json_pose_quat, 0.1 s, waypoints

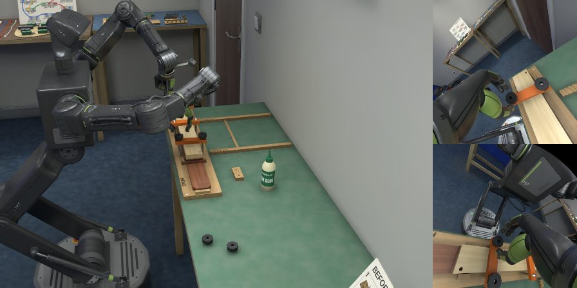R 410 -164 136, 0 1 -100, -94 35 0, 38, tips 15 20 124, 24 73 125, 6 73 125, -10 40 66, -21 39 60. L 407 158 129, 0 0 -100, 6 -100 0, 38, tips 15 -21 124, 23 -73 125, 6 -73 125, -10 -40 66, -21 -39 59. Base. Camera 235 -1685 916, 17 86 -48, 98 -20 0
{"right": {"position": [0.410, -0.164, 0.136], "rotation": [0.005, -0.571, 0.821, 0.004], "gripper": 0.038, "thumb": [0.015, 0.020, 0.124], "index": [0.024, 0.073, 0.125], "middle": [0.006, 0.073, 0.125], "ring": [-0.010, 0.040, 0.066], "little": [-0.021, 0.039, 0.060]}, "left": {"position": [0.407, 0.158, 0.129], "rotation": [0.002, -1.000, -0.030, -0.002], "gripper": 0.038, "thumb": [0.015, -0.021, 0.124], "index": [0.023, -0.073, 0.125], "middle": [0.006, -0.073, 0.125], "ring": [-0.010, -0.040, 0.066], "little": [-0.021, -0.039, 0.059]}, "base": [0.000, 0.000, 0.000]}

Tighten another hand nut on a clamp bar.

{"right": {"position": [0.405, -0.163, 0.135], "rotation": [0.003, -0.691, 0.723, 0.000], "gripper": 0.037, "thumb": [0.016, 0.020, 0.124], "middle": [0.006, 0.074, 0.125], "little": [-0.021, 0.039, 0.059]}, "left": {"position": [0.407, 0.158, 0.124], "rotation": [0.001, -0.999, -0.032, 0.002], "index": [0.023, -0.074, 0.125], "middle": [0.006, -0.074, 0.125], "little": [-0.021, -0.039, 0.060]}, "base": [0.000, 0.001, -0.001]}
